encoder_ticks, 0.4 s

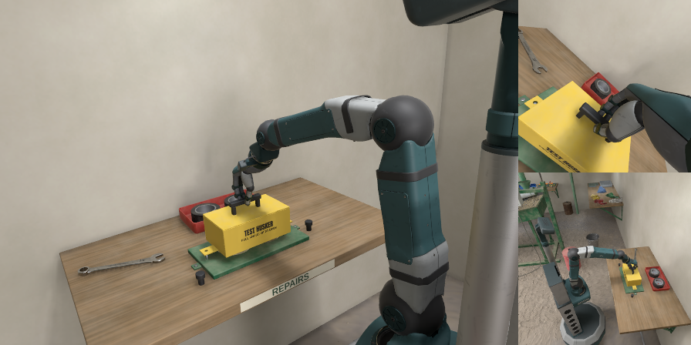R joints 19 1 107 34 3, 550 -147 1003, 4 2 -100, 93 -36 3, 11, tips 15 35 124, 23 61 125, 6 61 125. Torso joints 456. Base. Camera -68 630 1434, 55 -76 -34, -82 -56 -7
2260,2055,3265,2430,2085,11,15,35,124,23,61,125,6,61,125,456,0,0,2048

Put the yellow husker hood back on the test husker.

2259,2059,3277,2414,2085,0,16,51,118,22,54,123,6,52,121,456,0,0,2048
